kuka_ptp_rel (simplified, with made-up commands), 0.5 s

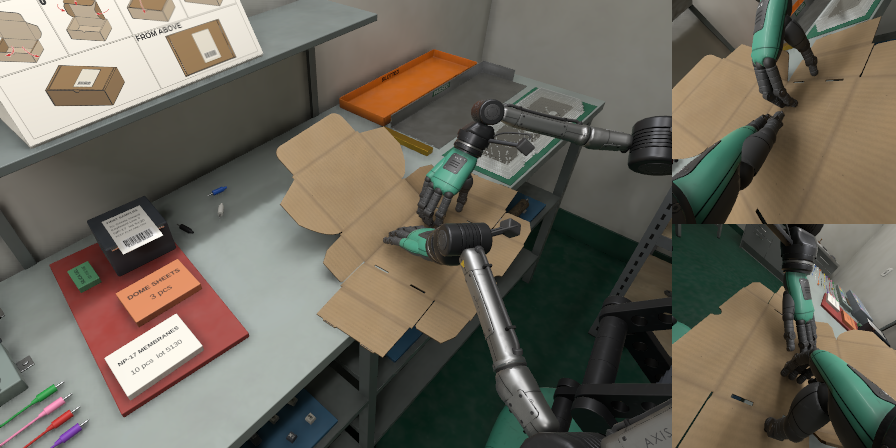R joints 28 31 -26 95 67 -79 -52, 471 -135 817, 0 0 -100, 23 97 0, 63, tips 15 9 125, 21 85 125, 4 88 125, -12 89 121, -28 91 109. L joints 25 25 -45 107 23 -64 12, 449 11 788, 2 -1 -100, -79 61 -2, 29, tips 55 -104 74, 27 -143 97, 4 -153 102, -18 -144 97, -40 -123 85. Torso joints 271. Base. Camera 242 602 1470, 43 -61 -67, -83 -55 -3

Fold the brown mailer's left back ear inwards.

R: PTP_REL {A1 -0.15, A2 -0.25, A3 -0.27, A4 -0.77, A5 -0.20, A6 0.59, A7 -0.59}
R: GRIP(68.9)
R: SET_thumb({thumb_x 1.0, thumb_y 0.0, thumb_z 0.1})
R: SET_index({index_x -0.6, index_y 1.4, index_z -0.1})
L: PTP_REL {A1 0.75, A2 0.25, A3 0.61, A4 1.95, A5 0.77, A6 -2.32, A7 0.34}
L: GRIP(24.3)
